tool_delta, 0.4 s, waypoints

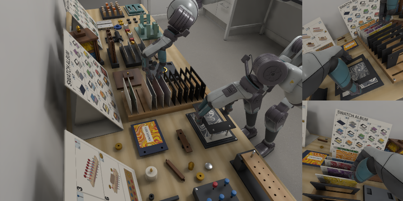R 10 542 752, 2 95 -31, -100 0 -9, 0, tips 21 45 153, 24 71 155, 9 54 93. L 230 583 557, -4 99 14, 96 -1 30, 98, tips 22 2 153, 29 -117 154, 6 -116 155. Base. Camera 650, 0 67 74, 100 1 0

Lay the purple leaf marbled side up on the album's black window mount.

R500500500500500500501t500500500i500501501m500500500 L500500505500500500485t500492501i500509501m500501500 B500500500
